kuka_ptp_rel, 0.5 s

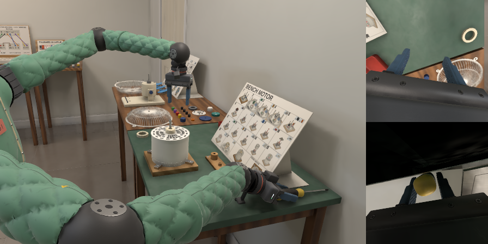R joints 87 46 -103 94 -164 43 87, 1019 -266 17, 91 4 -41, -5 100 0, 41. L joints 113 49 -108 104 104 -87 -69, 772 256 174, 0 0 -100, -85 52 0, 72. Torso joints 516. Camera 511 -947 540, 21 91 -35, 98 -22 3

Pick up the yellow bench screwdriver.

R: PTP_REL {A1 0.12, A2 0.02, A3 -0.01, A4 0.10, A5 0.15, A6 0.12, A7 -0.06}
R: GRIP(0.9)
